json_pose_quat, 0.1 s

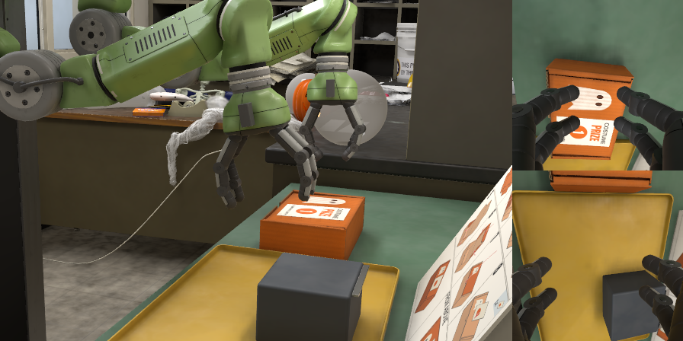R 478 -126 140, 21 -1 -98, 98 -4 21, 92, tips 19 -55 146, 18 54 147, -18 54 147, -18 -54 147. L 528 182 148, 7 -11 -99, 100 5 7, 38, tips 18 27 147, 18 -27 146, -18 -27 146, -18 26 147. Base. Camera 669 -995 369, -23 95 -22, 97 24 3
{"right": {"position": [0.478, -0.126, 0.140], "rotation": [0.076, 0.717, 0.689, 0.074], "gripper": 0.092, "thumb": [0.019, -0.055, 0.146], "index": [0.018, 0.054, 0.147], "middle": [-0.018, 0.054, 0.147], "ring": [-0.018, -0.054, 0.147]}, "left": {"position": [0.528, 0.182, 0.148], "rotation": [0.065, 0.688, 0.722, -0.017], "gripper": 0.038, "thumb": [0.018, 0.027, 0.147], "index": [0.018, -0.027, 0.146], "middle": [-0.018, -0.027, 0.146], "ring": [-0.018, 0.026, 0.147]}, "base": [0.000, 0.000, 0.000]}

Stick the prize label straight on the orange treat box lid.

{"right": {"position": [0.455, -0.152, 0.167], "rotation": [0.109, 0.714, 0.683, 0.106], "gripper": 0.093, "thumb": [0.018, -0.054, 0.146]}, "left": {"position": [0.523, 0.135, 0.132], "rotation": [0.046, 0.700, 0.712, -0.007], "thumb": [0.018, 0.027, 0.146], "index": [0.018, -0.026, 0.146], "middle": [-0.018, -0.028, 0.146], "ring": [-0.018, 0.027, 0.147]}}
